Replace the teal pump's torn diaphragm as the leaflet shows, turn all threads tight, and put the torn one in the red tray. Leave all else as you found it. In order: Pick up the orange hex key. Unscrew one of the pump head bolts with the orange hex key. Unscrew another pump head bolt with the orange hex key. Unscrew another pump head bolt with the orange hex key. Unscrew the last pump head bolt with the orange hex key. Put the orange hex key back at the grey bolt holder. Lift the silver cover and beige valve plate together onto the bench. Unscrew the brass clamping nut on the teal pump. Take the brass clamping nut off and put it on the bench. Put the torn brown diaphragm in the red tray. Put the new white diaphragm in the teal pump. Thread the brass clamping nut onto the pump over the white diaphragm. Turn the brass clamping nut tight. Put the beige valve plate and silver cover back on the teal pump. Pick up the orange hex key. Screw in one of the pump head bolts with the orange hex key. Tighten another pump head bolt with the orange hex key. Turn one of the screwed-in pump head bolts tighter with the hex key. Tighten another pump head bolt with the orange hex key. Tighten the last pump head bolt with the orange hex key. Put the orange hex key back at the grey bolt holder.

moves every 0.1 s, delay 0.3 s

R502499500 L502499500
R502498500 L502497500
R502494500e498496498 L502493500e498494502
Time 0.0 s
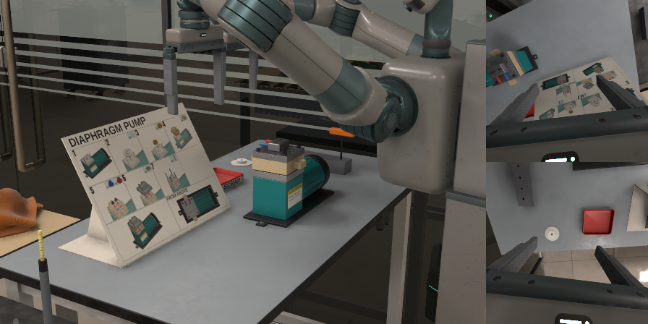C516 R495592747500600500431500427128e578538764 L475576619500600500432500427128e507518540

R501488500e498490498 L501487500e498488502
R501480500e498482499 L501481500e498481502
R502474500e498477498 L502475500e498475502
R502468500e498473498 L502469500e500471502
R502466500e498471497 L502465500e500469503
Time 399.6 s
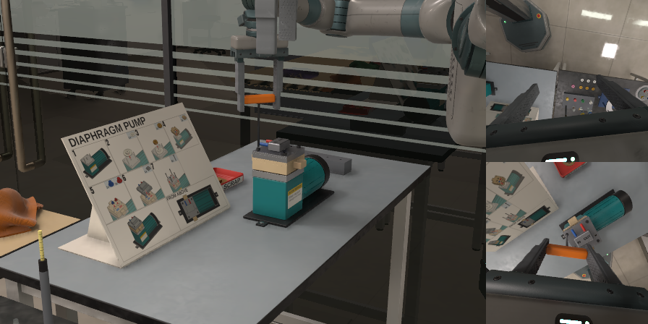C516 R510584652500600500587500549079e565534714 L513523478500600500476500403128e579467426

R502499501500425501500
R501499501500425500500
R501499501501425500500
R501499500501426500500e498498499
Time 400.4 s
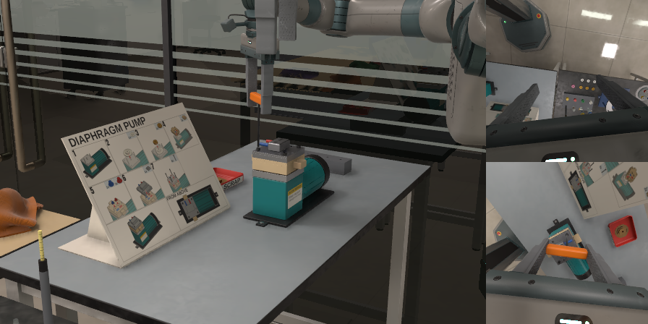C516 R510584652500600500445499584079e565534715 L512523478500600500476500403128e579467426

R501499501500426500500
R501499500500426500500e499499499
R501499500501425500500
R502500500501425500500
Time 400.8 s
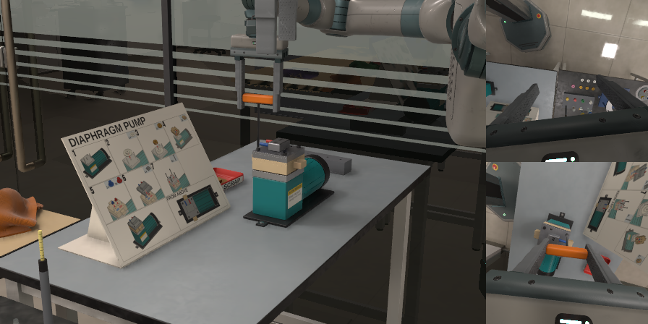C516 R510584653500600500401500516079e565534715 L513523478500600500476500403128e579467426

R502500500501425500500
R502500500500425500500
R501499501500425500500
R501499501500426500500
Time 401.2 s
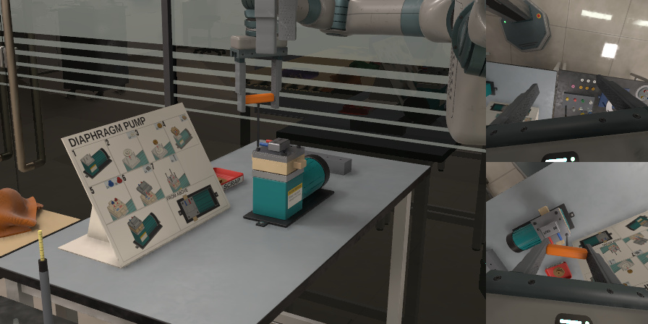C516 R510584652500600500421500439079e565534715 L513523478500600500476500403128e579466426

R501499501500430500500e499496500
R501501500501448500500
R501502500
R501503500
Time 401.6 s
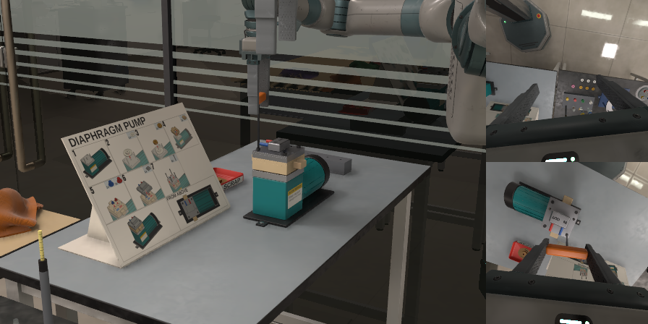C516 R510584653500600500491500400079e565534715 L513523478500600500476500403128e579467426

R501504500
R502503500499499500500
hold
hold
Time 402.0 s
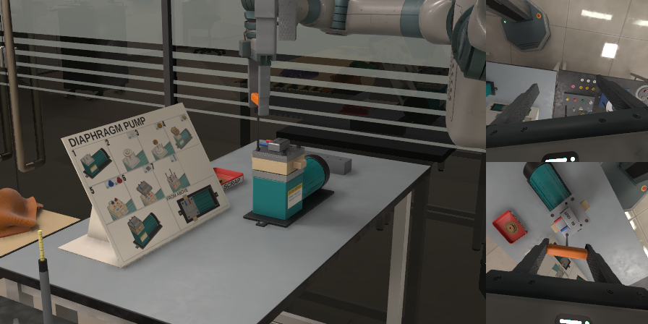C516 R510585652500600501526501403079e565533715 L513523478500600500476500403128e580467426

hold
R501500500500523500500
R501500500500546500500
R501500501500565500500
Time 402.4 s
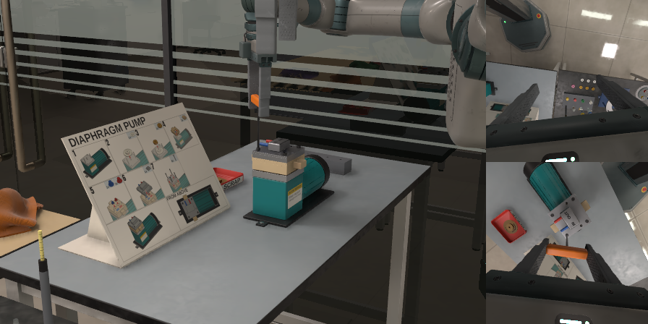C516 R510585652500600500526500404079e565534715 L513523478500600500476500403128e580467426

R501500501499571500500
R501500501499573501500
R501500501499574501500
R502501500500575501500
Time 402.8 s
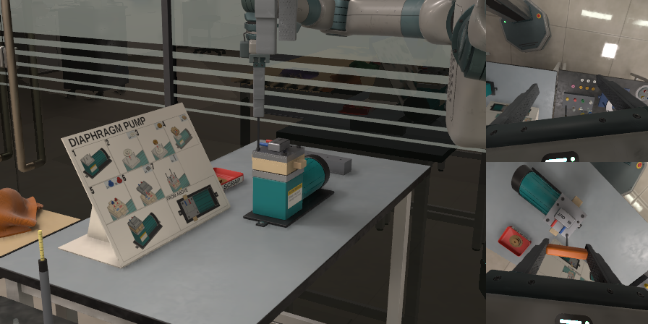C516 R510586652500600501479501402079e565534715 L513523478500600500476500403128e580467426

R501501500499575500500
R501500500499575500500
R501500501499575500500e500500500
R502500500499575500500
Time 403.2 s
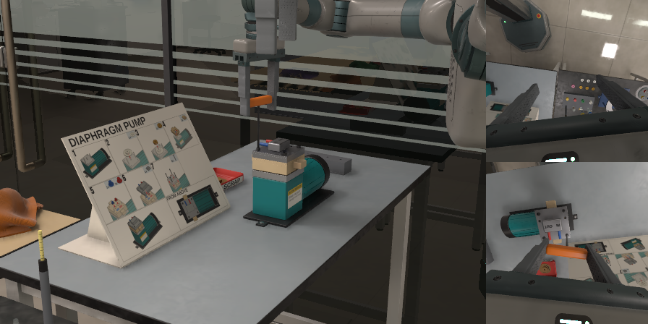C516 R510586653499600501415500448079e565535715 L513523478500600500476500403128e580467426

R502500500500575500500
R502500500500574500500
R501500500500574500500
R501500500499574500500
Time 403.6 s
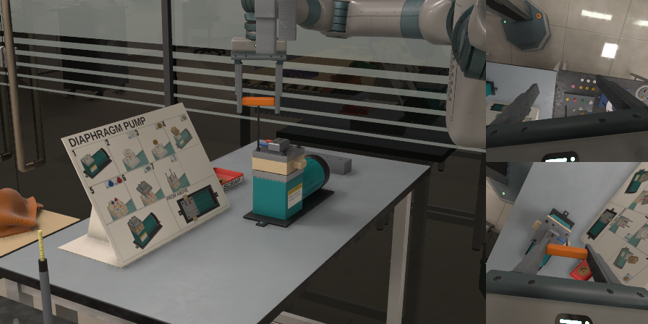C516 R510586653500600500404500528079e565535715 L512523478500600500476500403128e579467426

R502500500499575501500
R502500500499575501500
R502500500499575501500e500499500
R501500500499575500500e501488501
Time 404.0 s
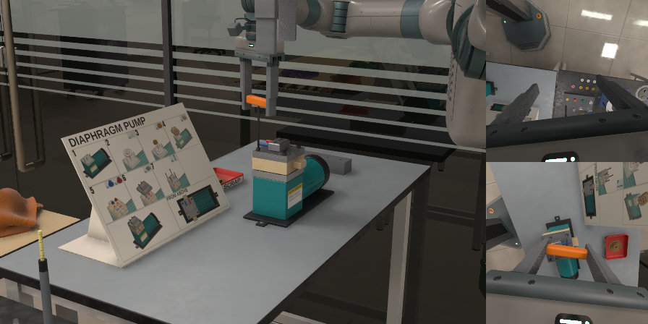C516 R510586653500600501454500589079e565536714 L513523478500600500476500403128e580467426

R501500500499575500500e501485502
R501500500499575500500
R501501500499574500500
R501501500499574500500
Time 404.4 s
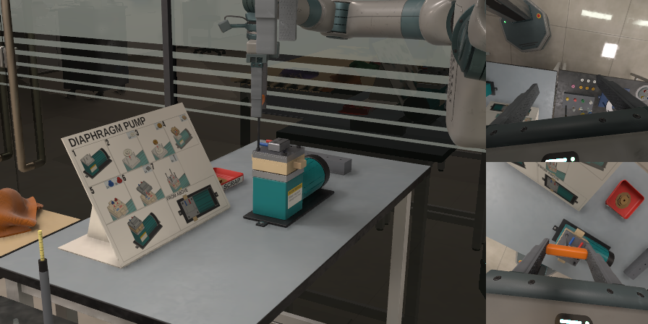C516 R510586653499600500535500594079e566533715 L513523478500600500476500403128e579466426

R501501500499574500500
R501500500499575500500
R501500500500571500500e499499499
R501497500500552500500
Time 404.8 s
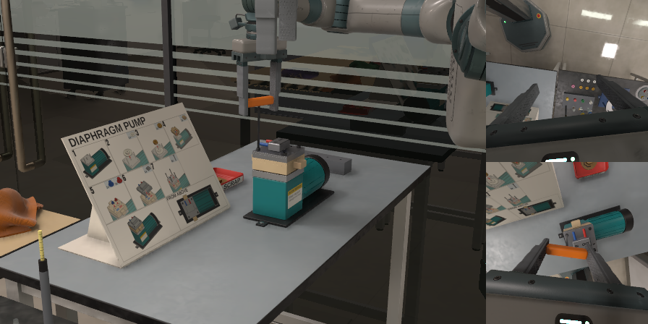C516 R510586653500600500592500539079e566532715 L513523478500600500476500403128e580467426

R501494500500526500500
R501493500500489500500
R501494500500459500500
R502497500500438500500
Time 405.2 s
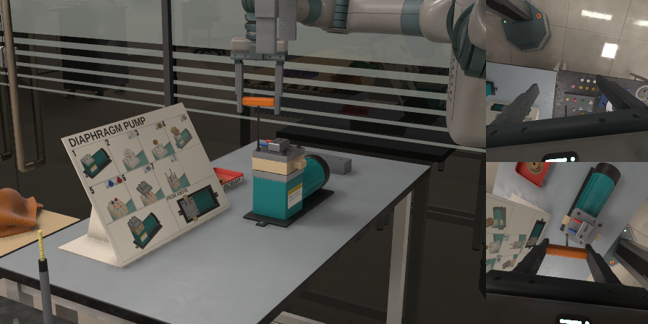C516 R510586652500600501595500469079e566532715 L512523478500600500476500403128e579466426

R502499501500429500500
R501499501500427500500
R501499501500426500500
R501499501500426500500
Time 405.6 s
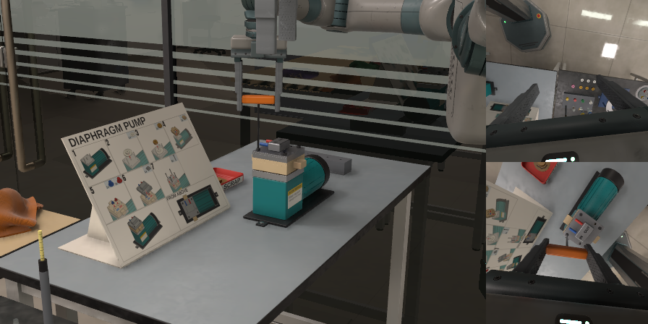C516 R510584652500600500599500510079e565532715 L513523478500600500476500403128e579466426

R502499500500425501500e500499500
R502499500500426501500
R502499501500426500500
R501499501500426500500
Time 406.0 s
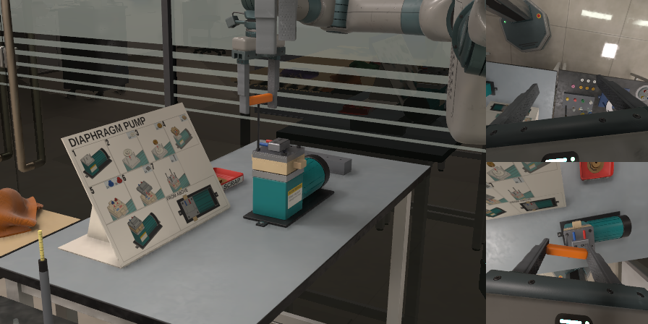C516 R510584652500600500561500579079e565532715 L512523478500600500476500403128e579466426

R501499501500425500500
R501499500500425500500
R501499501500425500500e500499500
R501499501500425500500
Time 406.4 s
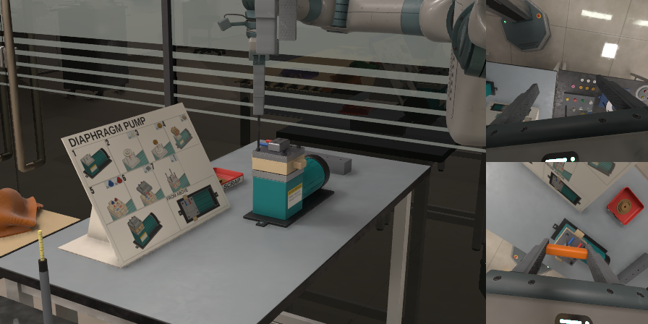C516 R510584653500600500484500599079e566532715 L513523478500600500476500403128e579467426

R501499501500426500500
R501500500500426500500
R501499500501426500500
R501499500501425500500
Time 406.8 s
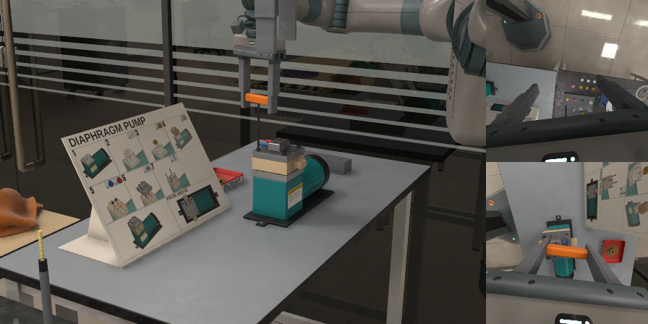C516 R510584653500600500416500555079e566532715 L512523478500600500476500403128e579466426

R501499500500425500500
R502499500500425500500e499498500
R502499500500425500500
R502499501500425500500
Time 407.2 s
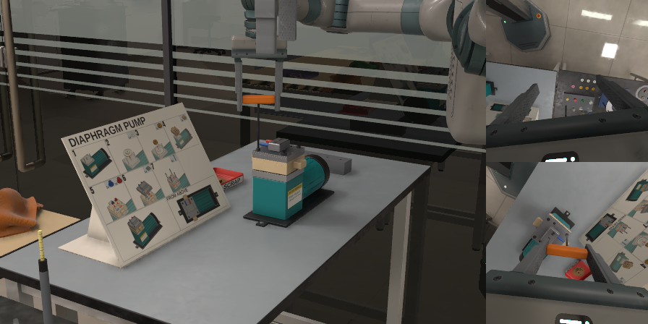C516 R510584653500600500403500476079e565532715 L512523478500600500476500403128e579466426

R501498501500425500500
R501499501500426500500
R501500500500430500500e499499499
R501501500500448501500
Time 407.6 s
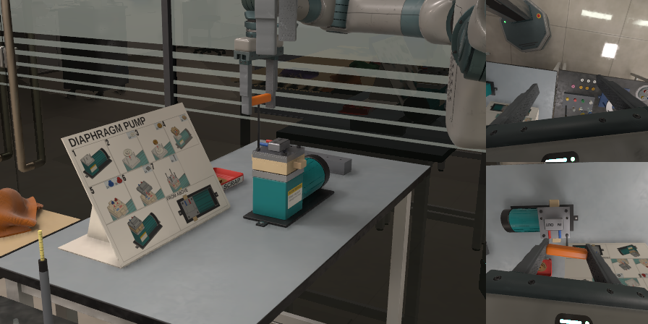C516 R510584652500600500452500412079e565532715 L513523478500600500476500403128e580468426

R501502500
R501504500
R501504500
R501503500500499500500
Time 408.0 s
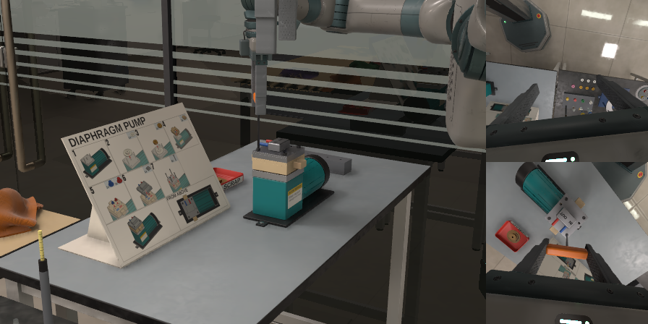C516 R510584652500600500520500402079e566532715 L512523478500600500476500403128e579467426

hold
hold
R501500500500522500500
R501500501500545500500
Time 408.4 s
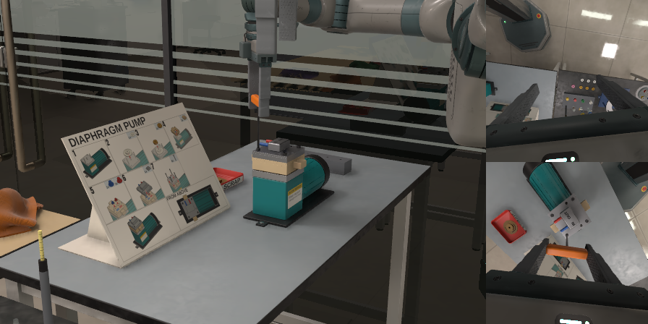C516 R510586653500600500526500403079e565532715 L513523478500600500476500403128e579467426

R501500501499564500500
R501500501499571501500
R502500501500572501500
R502500500500573501500
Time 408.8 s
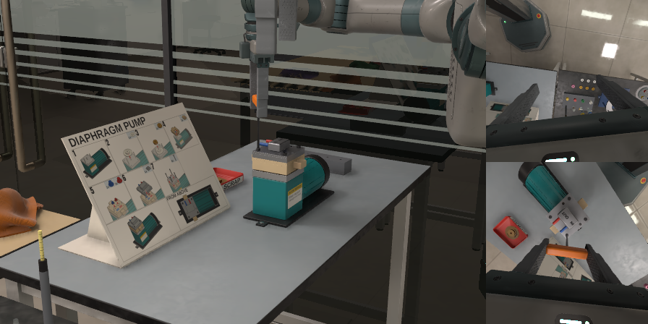C516 R510586652500600501499501400079e565533715 L513523478500600500476500403128e579467426

R502500501500573500500e500500500
R501500501499574500500
R501500501499574500500
R501500501499574500500
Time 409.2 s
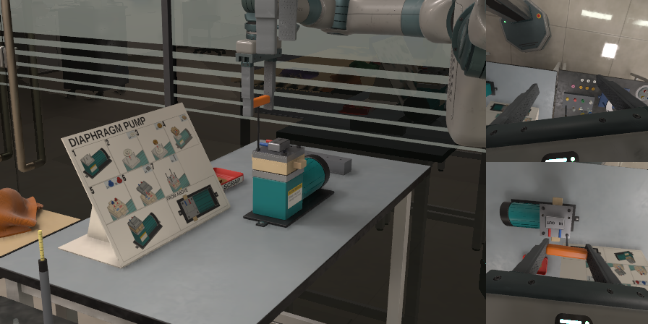C516 R510586653499600501428500431079e565533715 L513523478500600500476500403128e579467426

R502500500500573500500e500501500
R502500500500573500500
R502500500500573500500
R502500500500573500500
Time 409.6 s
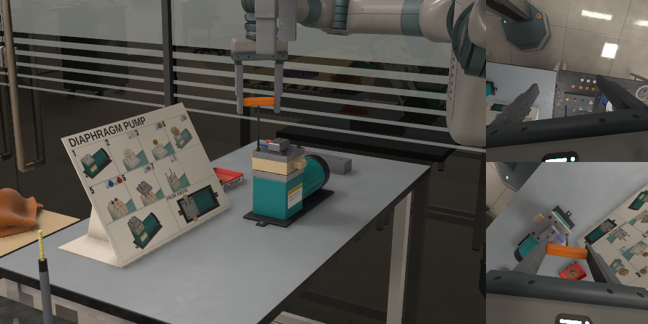C516 R510586653500600500400500505079e566533715 L513523478500600500476500403128e579467426

R502500500499574500500e500500500
R502500500499574500500
R502500500499574500500
R501500500499573500500
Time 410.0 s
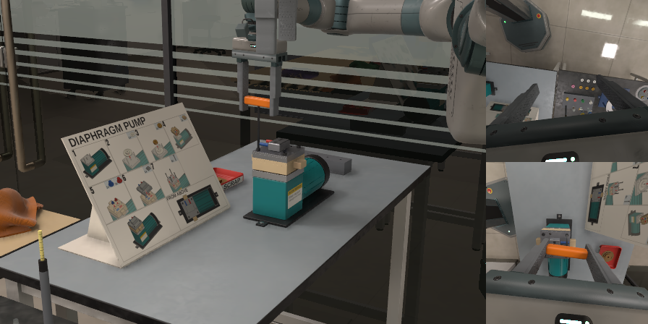C516 R510586653500600501434499575079e566533715 L512523478500600500476500403128e579466426

R501500500500573500500
R501500500500570500500e499499500
R501497500500551500500
R501494500500526500500
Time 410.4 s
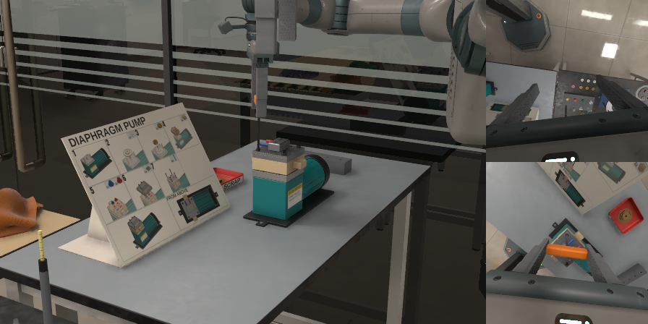C516 R510586653500600500509500600079e566534715 L513523478500600500476500403128e579466426

R501493500500490500500
R502494500500461500500
R502497500500442500500
R502499501500433500500
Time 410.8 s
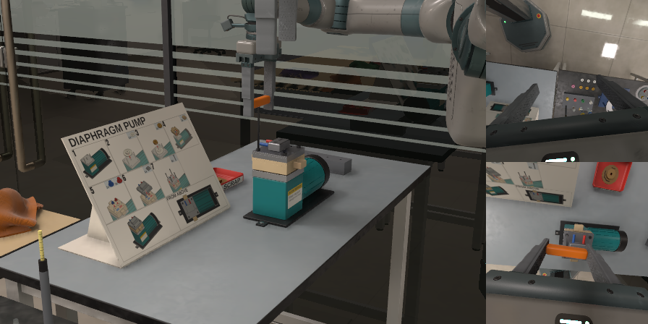C516 R510585652500600501557500582079e565532715 L512523478500600500476500403128e580467426

R501499501500431500500
R501500501500434500500
R501501501500452500500
R501503500500472500500
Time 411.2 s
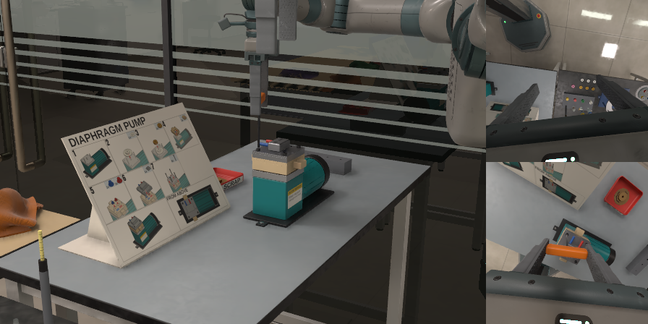C516 R510584652500600501501499600079e565533715 L513523478500600500476500403128e580467426

R501504500
R501504500
hold
hold
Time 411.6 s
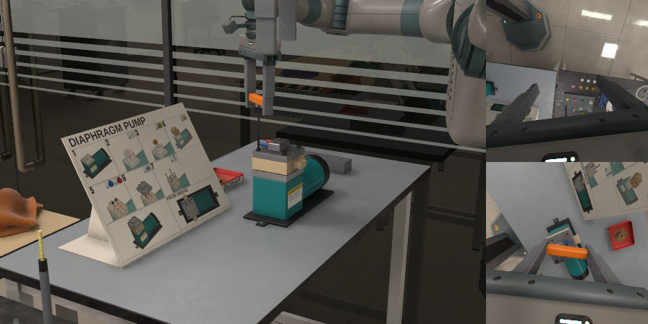C516 R510585653500600501452499588079e565533715 L513523478500600500476500403128e579467426

hold
R502500500499516500500
R501500500499532500500e501499501
R501500500499545500500
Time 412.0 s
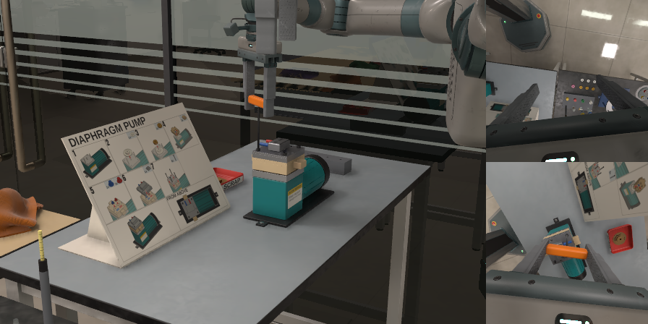C516 R510586653500600501451499587079e565534715 L513523478500600500476500403128e579467426

R501500500499550500500
R502500500500552500500
R502500500500550500500
R502500500500536500500
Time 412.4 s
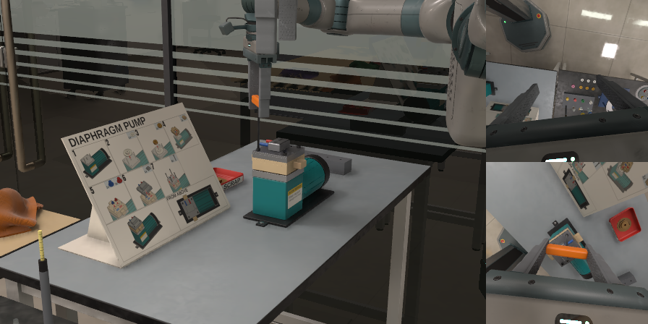C516 R510586653500600500488500599079e565533715 L513523478500600500476500403128e579467426

hold
R501500500499508500500
hold
hold
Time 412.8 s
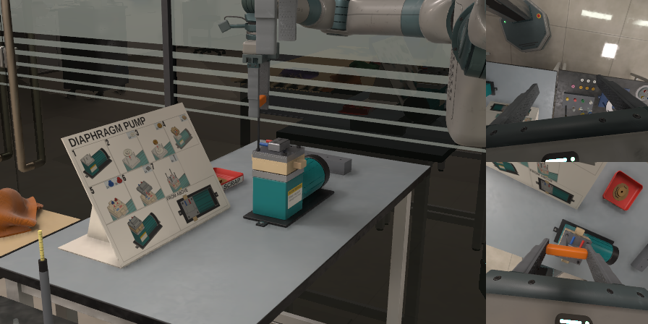C516 R510586652500600501532500595079e565534715 L512523478500600500476500403128e579467426

hold
R501500500500511500500
R501500500500521500500
R501500500500521500500
hold
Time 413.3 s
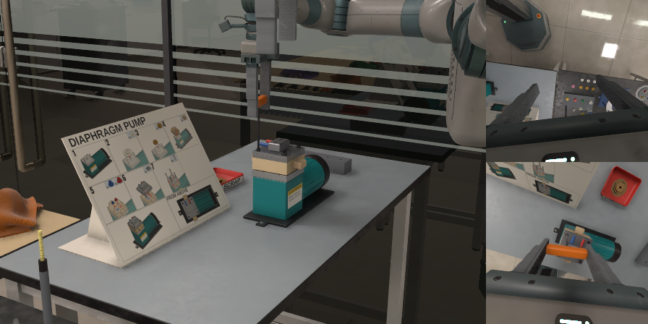C516 R510586653500600500535500594079e565534715 L513523478500600500476500403128e579467426

hold
hold
hold
hold
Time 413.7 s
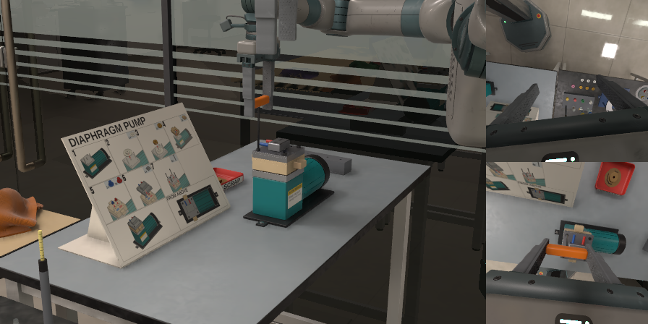C516 R510586652500600501552499586079e565534715 L513523478500600500476500403128e579467426

R502500500499512500500
R501500500499522500500
R501500500499522500500
hold
hold
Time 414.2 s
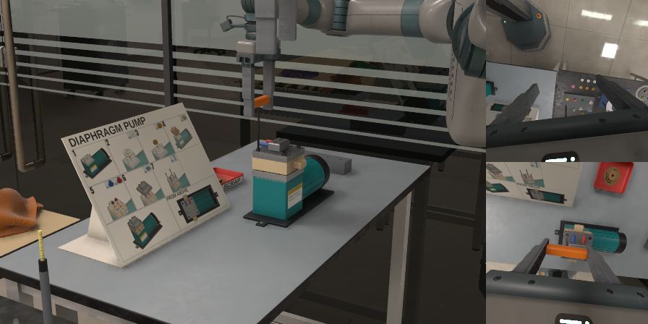C516 R510586653500600500557500582079e565534715 L513523478500600500476500403128e579467426

hold
R502500500500501501500
hold
hold
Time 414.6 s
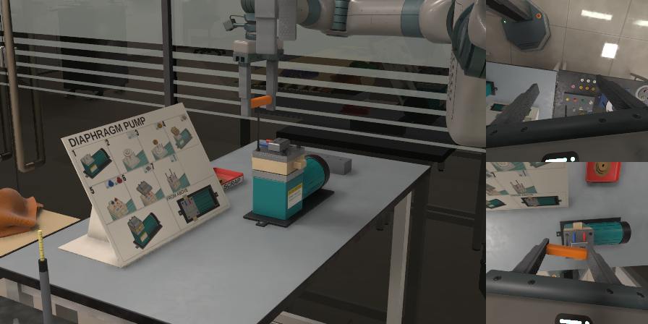C516 R510586653500600500569500573079e565534715 L513523478500600500476500403128e579467426

hold
R501500500500512500500
R501500500500522500500e499498499
R501500500499522500500
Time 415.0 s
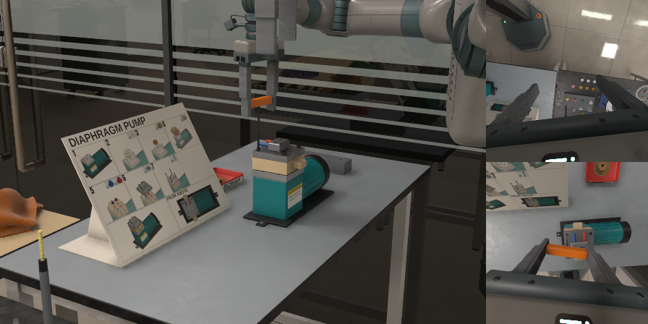C516 R510586653500600500569500573079e565534715 L513523478500600500476500403128e579467426

R501500500499515500500
hold
hold
hold
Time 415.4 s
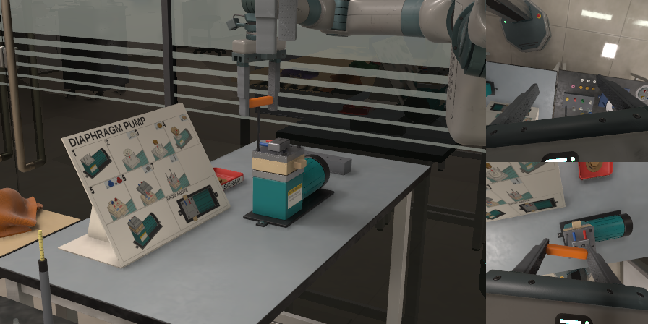C516 R510586653500600500581500559079e566534715 L513523478500600500476500403128e579466426

hold
R501500500500512500500
R501500500500522500500
R501500500500522500500
